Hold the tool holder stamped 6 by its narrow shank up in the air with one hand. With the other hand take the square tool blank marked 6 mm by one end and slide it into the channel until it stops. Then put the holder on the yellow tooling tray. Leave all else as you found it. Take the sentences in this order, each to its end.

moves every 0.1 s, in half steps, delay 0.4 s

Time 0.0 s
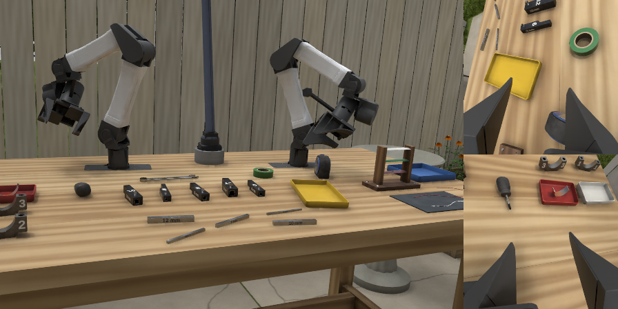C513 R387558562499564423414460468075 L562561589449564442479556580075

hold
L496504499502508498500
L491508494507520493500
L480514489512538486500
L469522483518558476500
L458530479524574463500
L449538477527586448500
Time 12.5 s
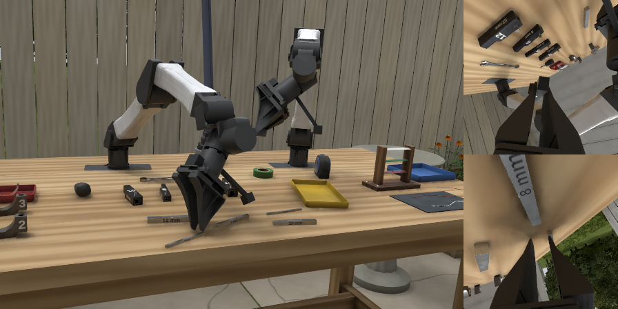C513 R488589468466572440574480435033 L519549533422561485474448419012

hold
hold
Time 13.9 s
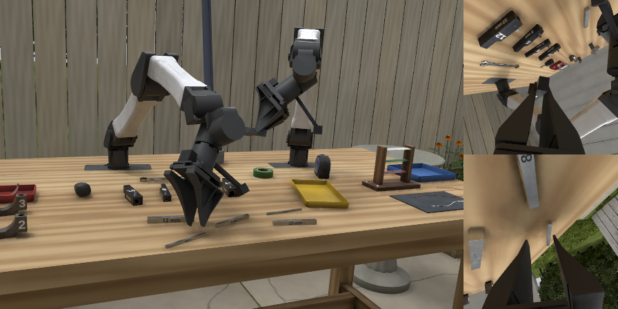C513 R486587468476576440580481444034 L519549533422561485474448419012

hold
hold
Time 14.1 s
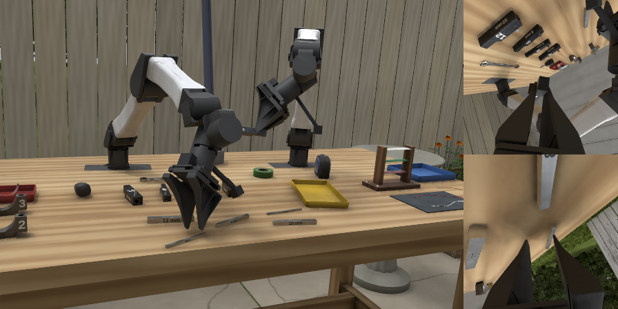C513 R485589467478577440585485450034 L519549533422561485474448419012

hold
R505500495500496498500
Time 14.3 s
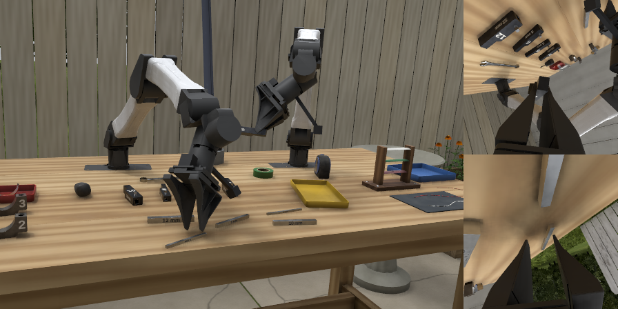C513 R486589465480576439588486455034 L519549533422561485474448419012

R506502497
R509500494499496496500
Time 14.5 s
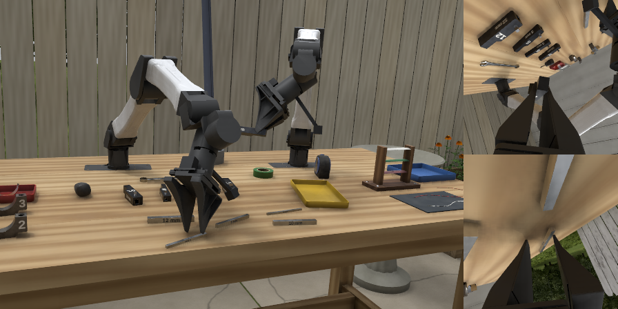C513 R486589465481576438590487457034 L519549533422561485474448419012

R517494493495496495500
R519498493495496495500
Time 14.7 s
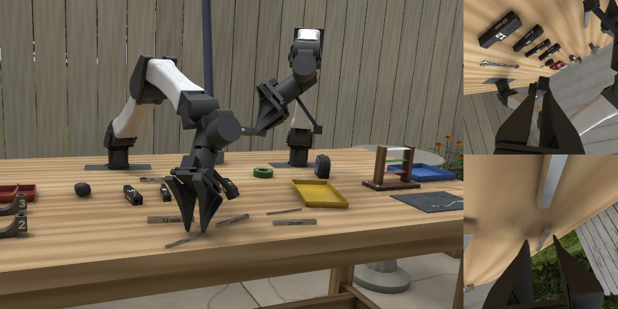C513 R486589464482576437590487458034 L519549533422561485474448419012

R519506493495496497486
R514506489
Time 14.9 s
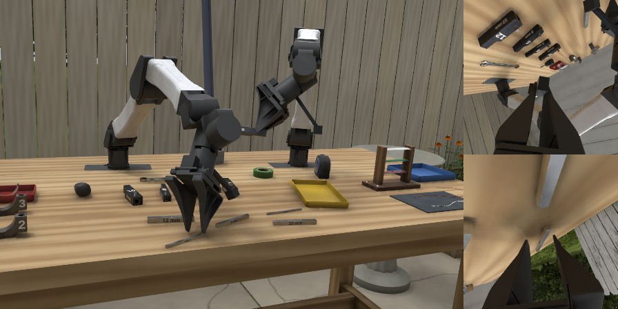C513 R486589464482576437590487458034 L519549533422561485474448419012

R510506488496498499500
hold
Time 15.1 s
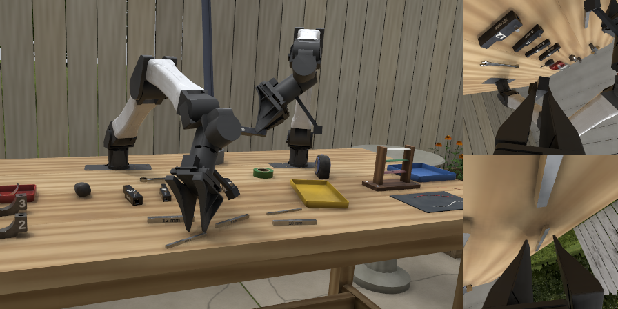C513 R487589464483576437590486459034 L519549533422561485474448419012

hold
hold
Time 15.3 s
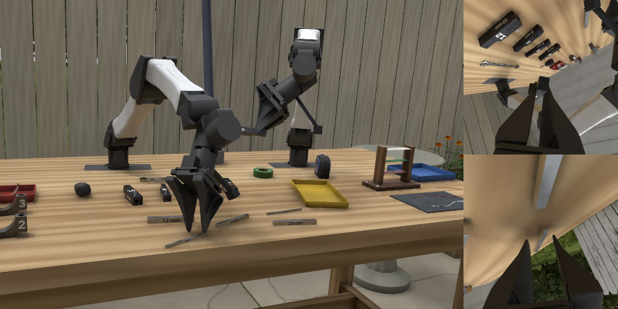C513 R487588463484575436590485459020 L519549533422561485474448419012

hold
R502510500498500502506
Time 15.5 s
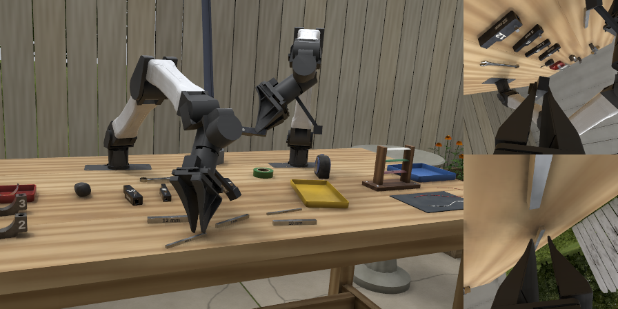C513 R488589463484575436590484459020 L519549533422561485474448419012

R502514500498502500500
R502520500498504502500
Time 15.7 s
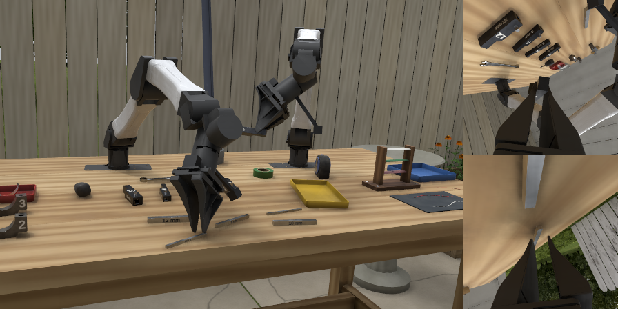C513 R488588462485574435590483459020 L519549533422561485474448419012

R498524502
R503524504
